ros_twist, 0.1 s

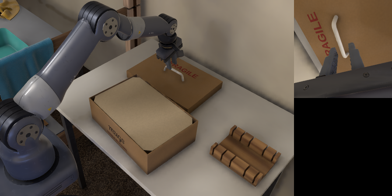R 748 41 118, 27 4 -96, -96 -2 -27, 25. Base. Camera -87 -653 914, 52 52 -68, 71 -70 0

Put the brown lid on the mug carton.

twist: {linear: {x: 0.030, y: 0.003, z: -0.035}, angular: {x: -0.07, y: 0.00, z: -0.01}}
gripper: {position: 0.025}
cmd_vel: {linear: {x: 0.000, y: 0.000}, angular: {z: 0.00}}
